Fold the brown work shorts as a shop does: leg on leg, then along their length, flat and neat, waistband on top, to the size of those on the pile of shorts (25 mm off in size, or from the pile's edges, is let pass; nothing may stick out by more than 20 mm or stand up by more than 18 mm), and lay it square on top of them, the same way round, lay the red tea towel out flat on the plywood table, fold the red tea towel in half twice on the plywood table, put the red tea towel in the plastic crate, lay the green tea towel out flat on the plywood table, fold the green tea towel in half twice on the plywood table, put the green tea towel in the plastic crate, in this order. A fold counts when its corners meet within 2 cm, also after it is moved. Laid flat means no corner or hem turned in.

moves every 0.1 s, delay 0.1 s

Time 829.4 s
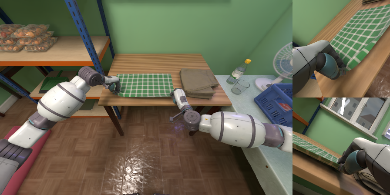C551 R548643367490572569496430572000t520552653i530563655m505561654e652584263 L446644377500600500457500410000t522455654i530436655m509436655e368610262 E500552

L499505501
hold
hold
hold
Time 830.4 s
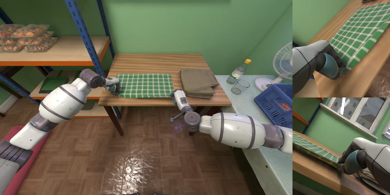C551 R549645367490572569496430572000t520552653i530563655m505561654e652584263 L445648377500600501457501410000t522455654i530436655m509436655e369612262 E500552

L500503500
hold
hold
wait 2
L499503500t503469487i499517492m498510494
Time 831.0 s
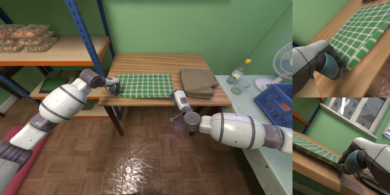C551 R549645367490572569496430572000t520552653i530563655m505561654e652584263 L446648377500600501457501410000t522455654i530436655m509436655e369612261 E500552

L499503499t500492496i500497498m497493498
L499503498t499514499i500478500m498479499
L498503498t499522500i500475500m498473500
L498501497t500524501i500477500
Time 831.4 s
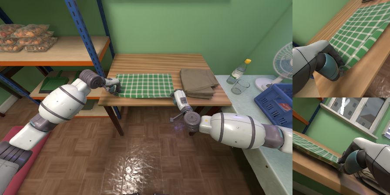C551 R549645367490572569496430572000t520552653i530563655m505561654e652584262 L445648377500600500457500410016t522460652i530423654m507422654e369612261 E500552

L498500497t500513500i500487500m499491500
L499500497t500505500i500495500m500497500
L499501497t500499500i500501500
L498501497m500501500
